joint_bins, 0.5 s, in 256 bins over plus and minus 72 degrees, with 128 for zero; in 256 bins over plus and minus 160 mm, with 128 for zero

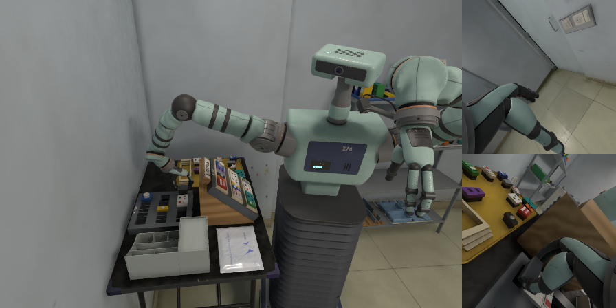R joints -26 119 -71 90 -14 76 -44, -13 -591 81, 0 0 -100, -23 97 0, 40, tips 13 13 104, 18 65 105, 4 65 105. L joints 135 40 -83 74 127 -105 97, 534 -6 502, 0 0 -100, -100 0 0, 81, tips 13 10 103, 18 -89 104, 3 -90 105. Torso joints 221. Base. Camera 956 -258 783, -88 -10 -47, -12 99 1

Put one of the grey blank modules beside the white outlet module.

129 123 130 125 127 126 132 79 128 128 128 128 128 128 128 128 128 128 128 128 128 128 128 128 255 128 128 128 128 128 128 128 128 128 128 128 128 128
